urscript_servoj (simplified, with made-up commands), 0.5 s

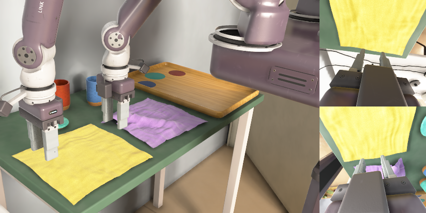R joints -50 72 10 60 0 37 -39, 386 198 69, -1 0 -100, 100 -3 -1, 46. L joints 33 52 29 83 0 16 -125, 393 408 69, 0 0 -100, -100 3 0, 46. Torso joints 831. Base. Camera -194 759 480, 56 -72 -41, -77 -63 6
right: servoj([-0.8681, 1.2587, 0.1828, 1.0522, 0.0072, 0.6491, -0.6769])
right: rq_move(130)
left: servoj([0.5809, 0.9006, 0.5081, 1.4454, -0.0039, 0.2877, -2.1819])
left: rq_move(131)
set_torso([0.831])
set_base([0.000, 0.000, 0.0000])

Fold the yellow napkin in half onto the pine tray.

right: servoj([-0.8712, 1.3886, 0.1822, 0.9613, -0.0013, 0.6080, -0.6847])
left: servoj([0.5860, 1.0301, 0.5300, 1.3640, 0.0127, 0.2146, -2.1864])
set_base([0.000, 0.000, 0.0003])
